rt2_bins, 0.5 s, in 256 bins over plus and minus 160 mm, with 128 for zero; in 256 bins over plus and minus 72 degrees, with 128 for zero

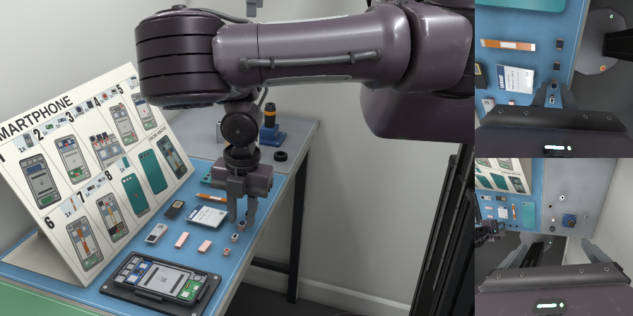R 365 -277 379, 0 0 -100, 0 -100 0, 110. L 344 47 27, 0 0 -100, -99 17 0, 27. Base. Camera 234 730 548, 15 -86 -48, -99 -17 -1

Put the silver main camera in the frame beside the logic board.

0 128 128 128 128 128 128 0 128 127 125 128 128 128 227 128 128 128
